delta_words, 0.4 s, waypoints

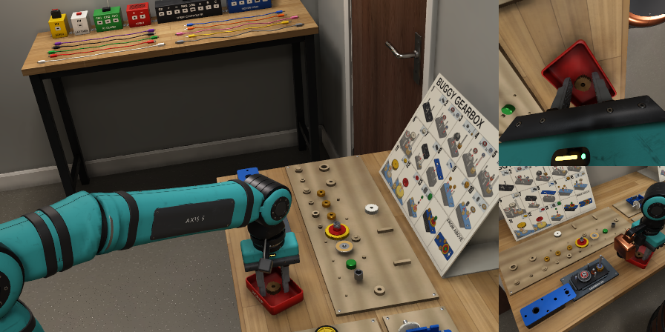R -41 910 980, 0 100 0, -99 0 -14, 38. Camera 928, -5 53 85, 99 10 0

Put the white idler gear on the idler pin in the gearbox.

R right 3 up 18 away 3 close 4
